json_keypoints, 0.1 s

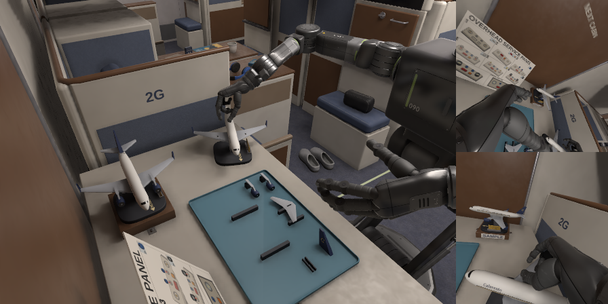R 575 -377 158, 37 26 -89, 89 -38 25, 0, tips 22 31 125, 21 62 125, 5 27 91, -10 38 91, -20 38 54. L 592 193 367, 7 -98 -16, -93 -13 34, 96, tips 15 12 123, 21 -106 124, 4 -106 125, -13 -107 122, -28 -104 102. Base. Camera 928 464 694, -31 -73 -60, -91 41 -3
{"right": {"points": [531.1, -408.5, 265.4, 566.4, -373.5, 155.7, 584.2, -381.2, 160.8], "thumb": [22.2, 30.5, 124.5], "index": [20.9, 62.4, 125.2], "middle": [5.4, 27.2, 91.2], "ring": [-10.3, 38.5, 91.4], "little": [-20.5, 38.0, 54.3]}, "left": {"points": [582.7, 310.8, 386.5, 537.4, 185.5, 386.3, 645.6, 200.1, 347.2], "thumb": [15.0, 12.0, 123.1], "index": [21.1, -105.6, 124.2], "middle": [4.0, -106.2, 125.3], "ring": [-12.6, -106.9, 121.5], "little": [-28.1, -104.4, 102.2]}, "base": [0.0, 0.0, 0.000]}

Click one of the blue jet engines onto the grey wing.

{"right": {"points": [531.3, -408.4, 265.2, 566.6, -373.5, 155.5, 584.3, -381.2, 160.6], "thumb": [21.8, 30.2, 124.5], "index": [20.9, 62.3, 125.2], "middle": [5.4, 27.4, 82.9], "ring": [-10.3, 39.5, 98.5], "little": [-20.4, 38.0, 54.2]}, "left": {"points": [582.9, 310.8, 386.3, 537.5, 185.4, 386.1, 645.8, 200.0, 347.1], "thumb": [15.0, 11.9, 123.1]}, "base": [0.0, 0.1, 0.000]}
